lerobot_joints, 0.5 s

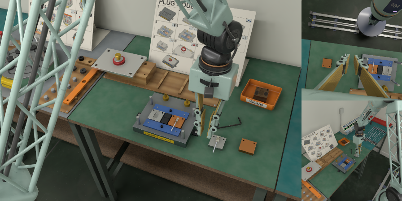R joints 27 29 120 -4 38 -24, 546 -285 892, -14 2 -99, 0 100 2, 19. Torso joints 35. Base. Camera -55 -458 1672, 60 36 -72, 44 -90 -9
{"j1.pos": 27.3, "j2.pos": 29.2, "j3.pos": 120.2, "j4.pos": -4.5, "j5.pos": 38.4, "j6.pos": -23.9, "grip.pos": 11, "t1.pos": 34.5, "forward.pos": 0.0, "left.pos": 0.0, "turn_left.pos": 0.0}

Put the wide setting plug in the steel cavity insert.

{"j1.pos": 29.7, "j2.pos": 33.5, "j3.pos": 121.1, "j4.pos": -7.1, "j5.pos": 31.7, "j6.pos": -24.1, "grip.pos": 11, "t1.pos": 34.5, "forward.pos": -0.1, "left.pos": -0.2, "turn_left.pos": 0.0}
